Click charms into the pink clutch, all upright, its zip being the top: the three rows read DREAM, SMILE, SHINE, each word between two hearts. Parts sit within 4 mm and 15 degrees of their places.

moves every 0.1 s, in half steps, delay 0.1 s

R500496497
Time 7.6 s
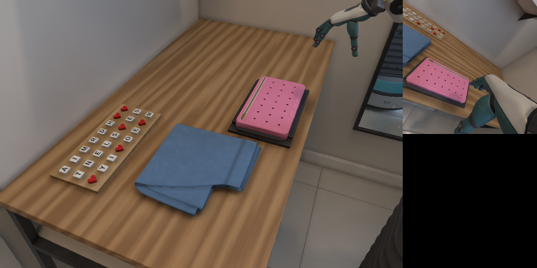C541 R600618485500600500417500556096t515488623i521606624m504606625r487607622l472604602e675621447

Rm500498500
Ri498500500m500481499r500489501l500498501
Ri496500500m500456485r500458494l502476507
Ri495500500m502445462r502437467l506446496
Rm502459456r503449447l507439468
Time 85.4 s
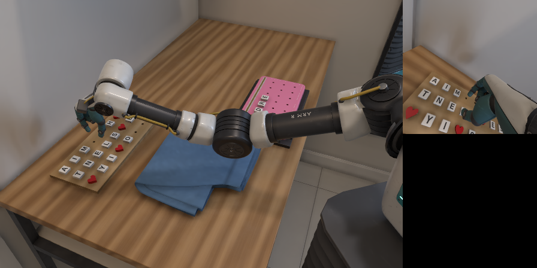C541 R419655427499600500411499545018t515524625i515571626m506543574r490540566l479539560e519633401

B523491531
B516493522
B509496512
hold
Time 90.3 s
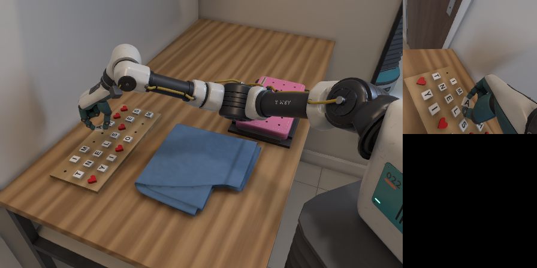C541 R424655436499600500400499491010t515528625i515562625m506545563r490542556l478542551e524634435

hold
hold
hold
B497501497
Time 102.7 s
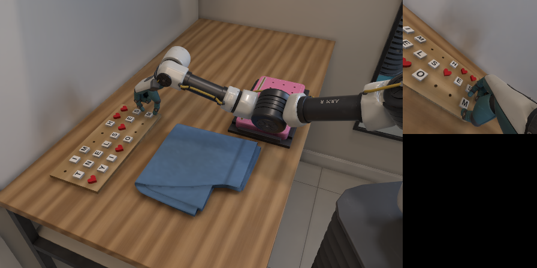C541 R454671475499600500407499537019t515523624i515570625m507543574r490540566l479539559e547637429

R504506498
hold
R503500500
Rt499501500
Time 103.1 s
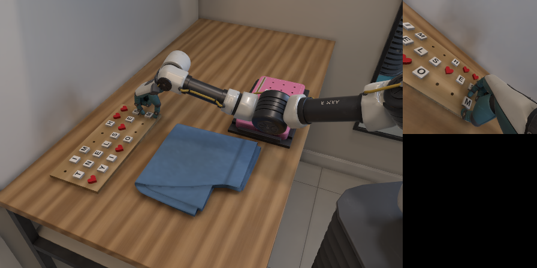C541 R454673474499600500407499537018t516523624i515570625m507543574r490540566l479539559e547638429

hold
hold
R504498498t499505500i500496500
hold
Ri500496500
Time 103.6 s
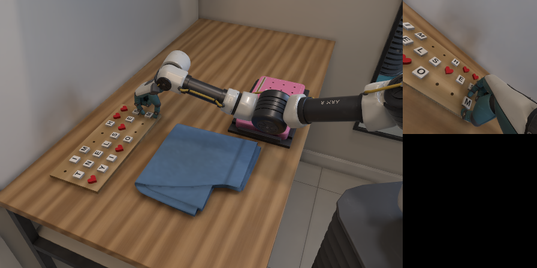C541 R454673474499600500407499537018t516524624i515569625m507543574r490540566l479539559e547637429

Rt500505500i500496500
R501498498t500505500i500496500
Rt500506500i500496500
Rt500506500i500501500
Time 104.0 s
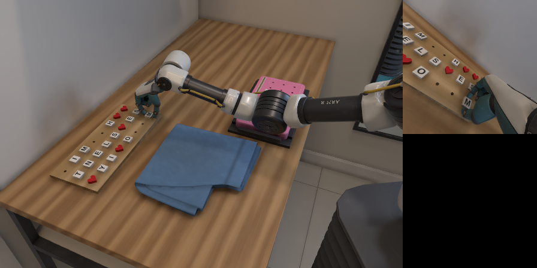C541 R454673474499600500407499537012t515527625i515565625m507543574r490540566l479539559e547637429

R504496498t500505499i500497499
R504490498t501508498i501492498m500500498r500500498l500501498
R503480500t501508497i501490497m500500497r500500497l501500497
R501464498t501509497i502489497m500500497l501501497
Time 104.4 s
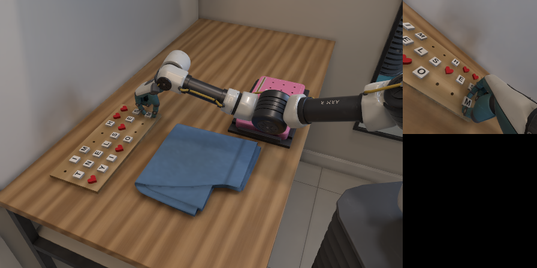C541 R454673474500600500407500537010t515529625i515565625m507543574r490540565l479539559e547638429

R506450499i501490498m500500497r500500497l501501497
R514442505502498501500i501491498m500500497r500500497
R524440518500494500500m500500497l500500498
R539446531500488500500m500500497r500500497l500500498
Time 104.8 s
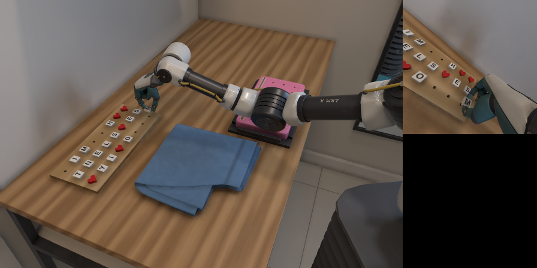C541 R454665475499600501407499537009t515529624i515564626m507544570r491540561l479540555e547636431

R551452542500486500500
R561466552500482500500m500500497r499501497l500501498
R566474556500482500500
R563484553500482500500m500500497l500501498
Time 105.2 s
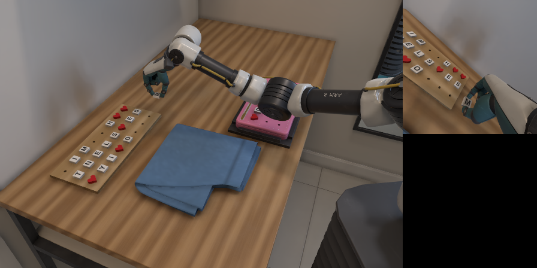C541 R463657483499600501404499529009t515529624i515564625m507544567r490541558l479540553e554633440

R557490547499484502500
R546494536499486502500m500501498r500501499l500501499
R535496526500490500500
R521496513
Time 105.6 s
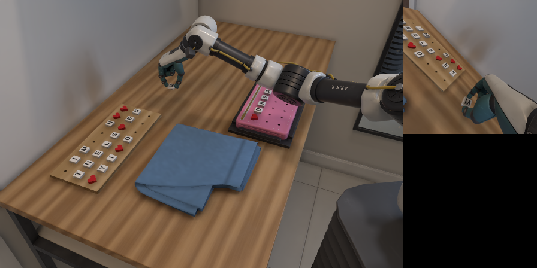C541 R473655493499600500402499518009t515529624i515564625m507544564r490541557l478541551e565629451

hold
hold
hold
B497501497
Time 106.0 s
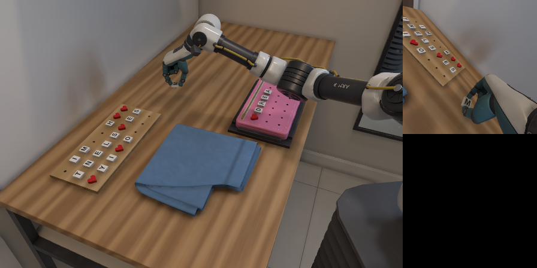C541 R476655495499600501401499515010t515529624i515564625m507545563r490542556l478542551e567628453

B487506488
B474512476
B461517466
B452521458
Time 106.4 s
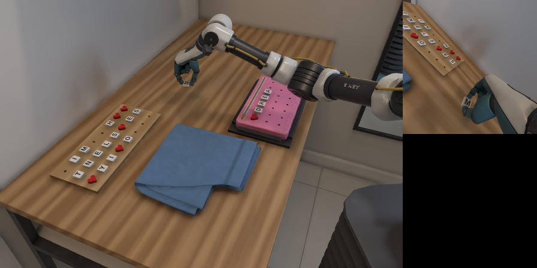C541 R490656499500600500402500520010t515529624i515564626m507545563r490542556l478542551e578628453

R510492497499500502500 B447524453
B446525451
B450523455
B458520461
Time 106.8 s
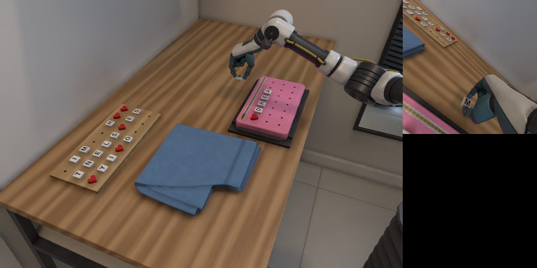C541 R543654507499600500406499535010t515529624i515564626m507545563r490542556l478542551e623628448

B469515471
B483508483
hold
hold
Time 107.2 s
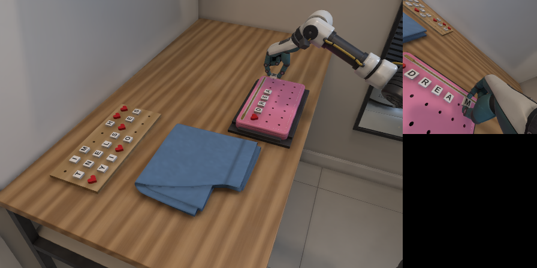C541 R563654508498600501409498540010t515529624i515564625m507545563r490542556l478542551e638628444

hold
R505492496
hold
hold
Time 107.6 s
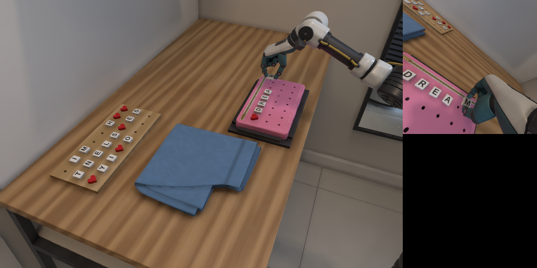C541 R561655509499600500408499540010t515529624i515564625m507545563r490542556l478542551e638628445

hold
hold
hold
Rt500509498i502490497r500501499
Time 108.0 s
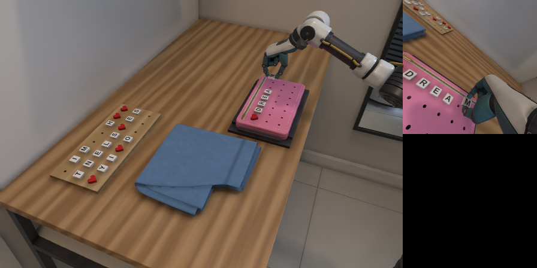C541 R561655509499600500408499540010t515529624i515564625m507545563r490542556l478542551e638628445

hold
R504506495
R505528494502498504500
R506540492502496507500
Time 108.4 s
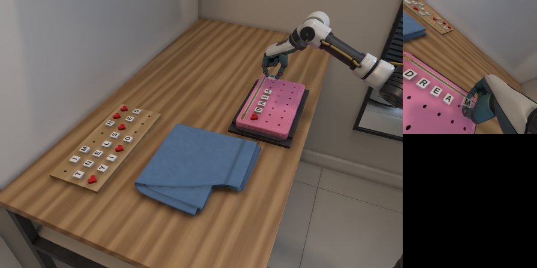C541 R561656509499600500408499540010t515529625i516563625m507545563r490543556l478542551e639628445

R506532495
R504514498
R502504497
hold
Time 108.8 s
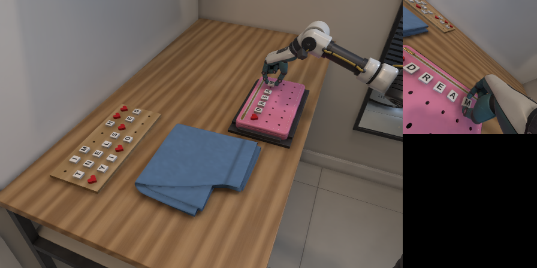C541 R561662508496600501408496539010t515529625i516563625m507545563r490543556l478542551e643630445

hold
R502496497
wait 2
R501496498500504497500
R500498497499508494500
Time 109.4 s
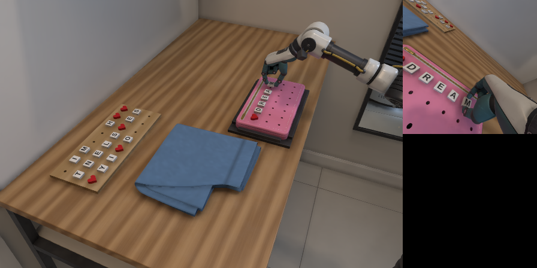C541 R561663508497600501408496539010t515529625i516563625m507545563r490543556l478542551e643630445

R500502497500508497500
R502506497
R504506498
R504504498
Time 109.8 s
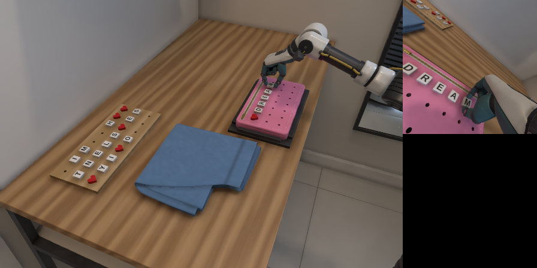C541 R561664508498600501410498543010t515529625i516563625m507545563r490543556l478542551e642631444

R502502497
hold
Rt502510498
hold
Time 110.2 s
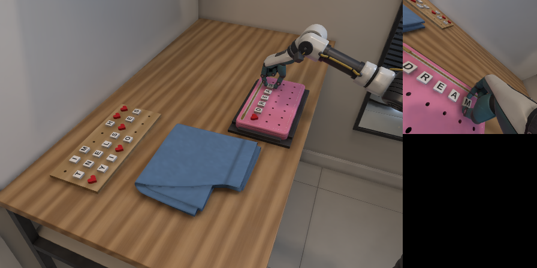C541 R561665508498600501410498543010t515529625i516563625m507545563r490543556l478542551e641631444

hold
Rt500505499i500495499
Rt499500500i500499500
Rt499498500i500502500
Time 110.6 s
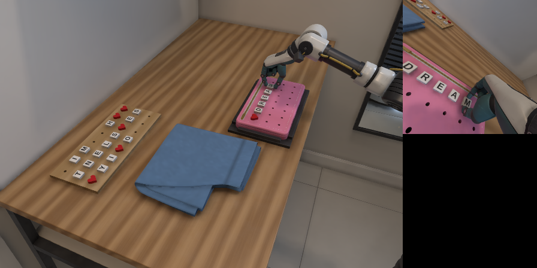C541 R561665508498600501410498542011t515528625i515563625m507545563r490543556l478542551e641631444

Rt499496500i500504500
Rt500495500i500506500m500500502r500499502l500499501
Rm500499506r500497503l501498505
Rt501499500r500498506l500499503
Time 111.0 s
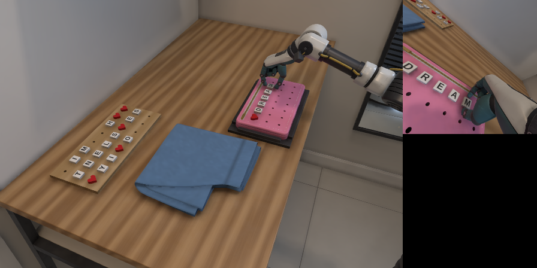C541 R561665509498600501410498543018t515524625i515569626m507545564r490542557l478541552e641631444

Rm499500506r500499504l501498504
R502488497m499500506l501498503
R502476497r500500502l501498503
R511470495m500500502r500500502l500500502
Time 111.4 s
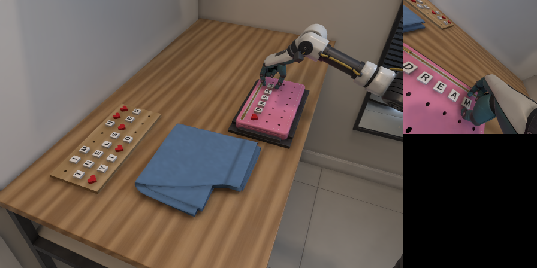C541 R561664508498600501410498542018t515524625i516570626m506544572r490540562l479539557e641631444

R524474491500500497500m500500501r500500502
R534486488r500500502l500500501
R534496488r500500502l500500502
R523502489r500500502
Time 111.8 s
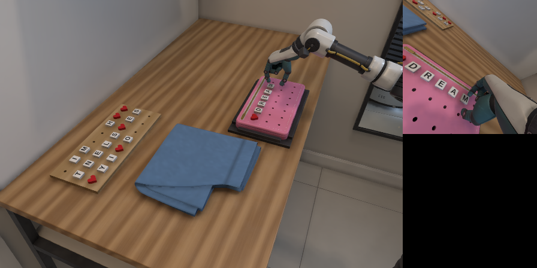C541 R566661507500600501410499543018t515524625i516571626m506543574r490540565l478539559e650627447

hold
R504498495
R502496497
hold
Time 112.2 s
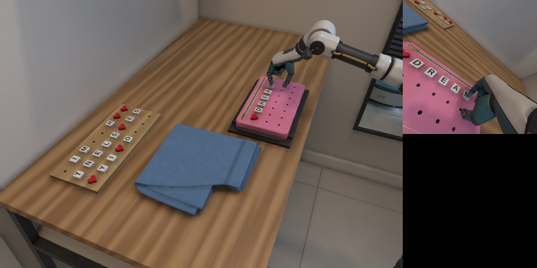C541 R567662506499600501409499542018t515524625i516571626m506543574r490540566l478539560e653626448

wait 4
R505496496
hold
hold
R502496497
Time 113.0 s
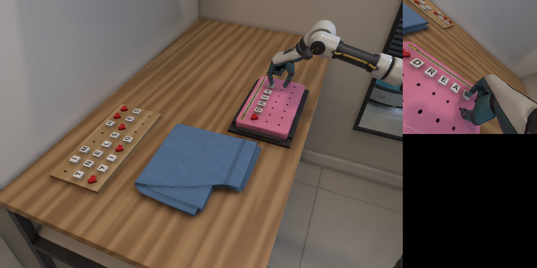C541 R567662507499600501409499542018t515524625i516571626m506543574r490540566l478539560e653625448

R502498497
R501510496
R501522496
R502530497
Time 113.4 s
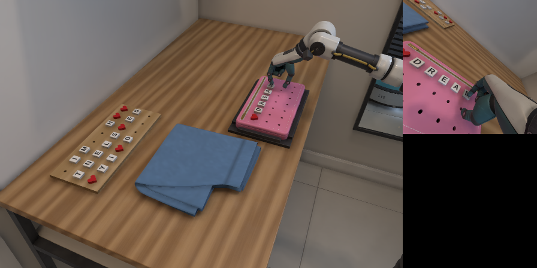C541 R567663506499600501409499542018t515524625i516570625m506543574r490540566l478539560e653626448

R504534498
R504534498i499501500
hold
R505532496i499502501
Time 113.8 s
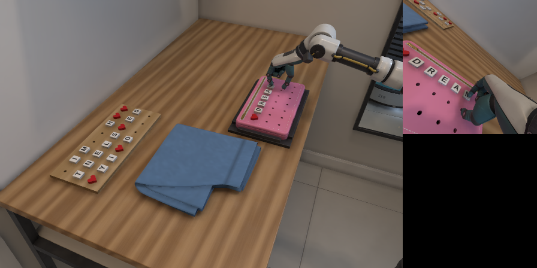C541 R566664507497600502409496542017t515524625i515568624m506543574r490540566l478539560e653627448

hold
Ri499503502
R508514496i499504502
R508482496i499504503
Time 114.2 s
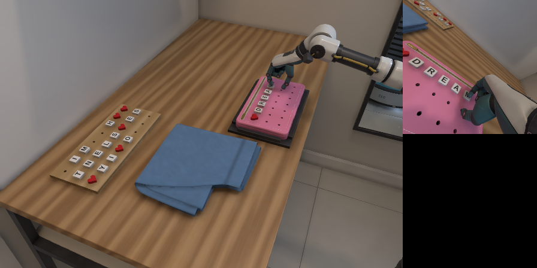C541 R566664507496600502409495542017t515524625i515568624m506544574r490540566l478539560e653627448

R504460498498504493500i499504502
R498450499500510497500
R498454496501518498500i500498499
R498466496500526500500
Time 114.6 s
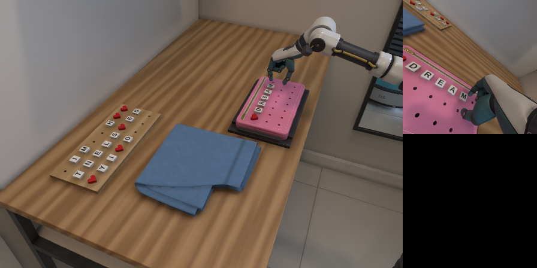C541 R567657507499600501412499548019t515524625i514572626m506544574r490540566l478539560e652625448

R496478499500532500500
R493490502500538500500
R492496504500540500500
R492498504500542500500
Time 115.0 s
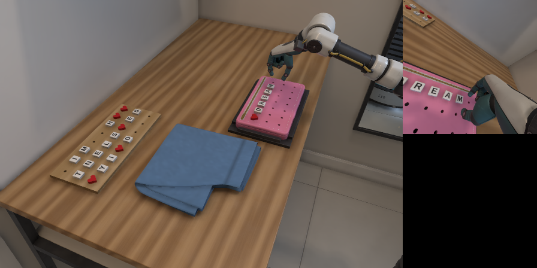C541 R565655508499600501424499565018t515524625i515570626m506544574r490540566l478539560e649627447

R493496502500542500500
R493496502501542498500
R493496502501542498500
R490498503500542500500
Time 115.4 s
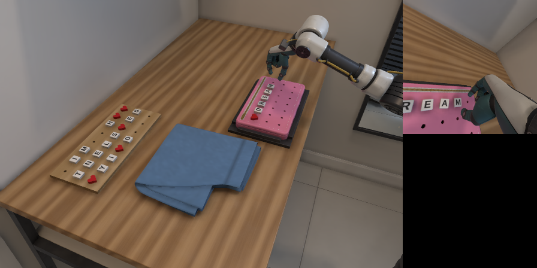C541 R563655509500600501445499584018t515524625i515570626m506544574r490540566l478539560e640633443

R490496503500542500500
R493496502501540498500
R493496502501540498500
R493496502501542498500
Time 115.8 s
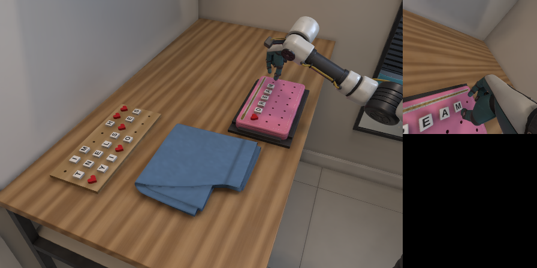C541 R561655510500600501471499596018t515524625i515570626m506544574r490540566l478539560e628636437

R492496504500540500500
R493496502502536501500
R496496502502530501500
R497496500501524498500
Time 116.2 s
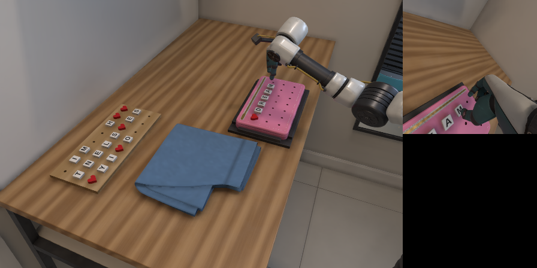C541 R559655511500600501499499600018t515524625i515570626m506544574r490540566l478539560e615632432

R500496500501516498500
hold
hold
R502496497
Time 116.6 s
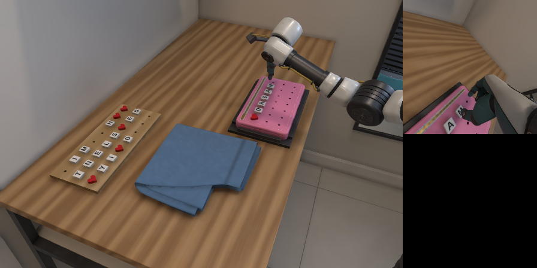C541 R559655512500600501506499600018t515524625i515570626m506544574r490540566l478539560e612631430

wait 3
B502499502
B507495508
B514490516
B523485524
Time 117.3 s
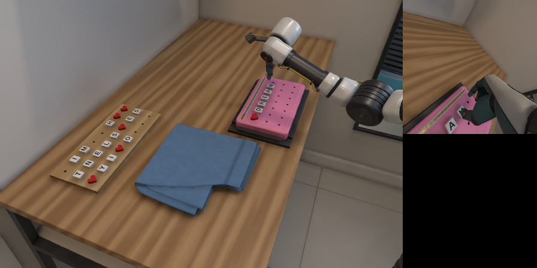C541 R557654511500600501505499600018t515524625i515570626m506544574r490540566l478539560e609631431

B530481532
B536478539
B541475545
B545473547
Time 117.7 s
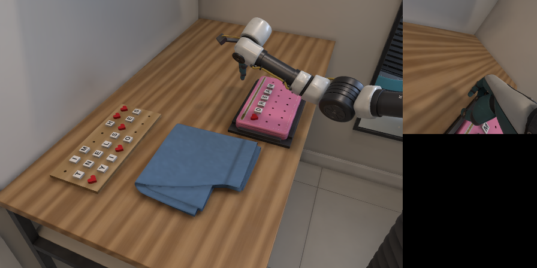C541 R524655510500600501494499600018t515524625i515570626m506544574r490540566l478539560e581630435

B547471550
B547471550
B546472550
B545473548
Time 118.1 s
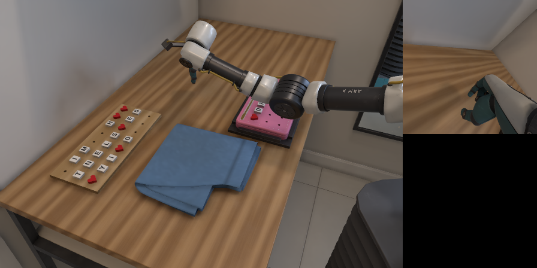C541 R484655504500600501481499598018t515524625i515570626m506544574r490540566l478539560e555630437

B541475544
B536478540
B530482533
B523486525
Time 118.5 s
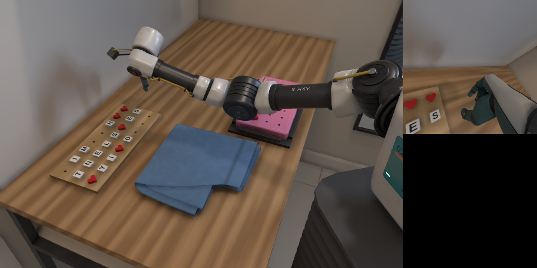C541 R445655491500600501468499595018t515524625i515570626m506544574r490540566l478539560e525631435

B515490517
B507495508
hold
hold
